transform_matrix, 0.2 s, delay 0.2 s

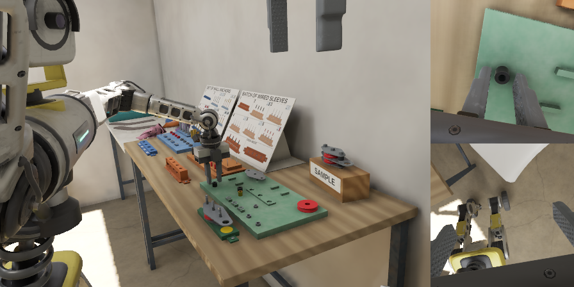R 398 -242 1310, 0 0 -100, 0 -100 0, 110. L 398 461 884, 0 0 -100, 97 23 0, 26. Base. Camera 244 -584 1308, 15 95 -27, 98 -18 -9
right matrix: 1.000 -0.002 0.001 0.398 -0.002 -1.000 0.000 -0.242 0.001 0.000 -1.000 1.310; gripper: 0.110
left matrix: -0.227 0.974 -0.002 0.398 0.974 0.227 0.004 0.461 0.004 -0.001 -1.000 0.884; gripper: 0.026
base: 0.000 0.000 0.000

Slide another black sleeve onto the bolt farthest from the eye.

right matrix: 1.000 -0.002 0.001 0.398 -0.002 -1.000 0.000 -0.243 0.001 0.000 -1.000 1.310
left matrix: -0.227 0.974 -0.002 0.398 0.974 0.227 0.005 0.460 0.006 -0.001 -1.000 0.872
